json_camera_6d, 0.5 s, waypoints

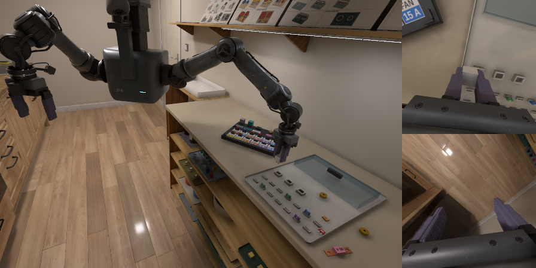R -549 -66 685, -5 88 47, 99 10 -10, 94. L 344 101 891, -4 88 47, 47 43 -77, 27. Base. Camera 572, 5 -88 -47
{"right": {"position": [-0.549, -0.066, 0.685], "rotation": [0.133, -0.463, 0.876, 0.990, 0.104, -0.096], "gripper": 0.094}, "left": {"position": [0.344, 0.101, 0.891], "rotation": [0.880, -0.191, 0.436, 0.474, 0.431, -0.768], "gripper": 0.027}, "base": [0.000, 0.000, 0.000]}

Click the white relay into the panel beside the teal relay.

{"right": {"position": [-0.549, -0.066, 0.685], "rotation": [0.133, -0.463, 0.876, 0.990, 0.105, -0.095], "gripper": 0.094}, "left": {"position": [0.350, -0.007, 1.051], "rotation": [0.741, -0.288, 0.607, 0.670, 0.377, -0.639], "gripper": 0.000}, "base": [0.000, 0.000, 0.000]}
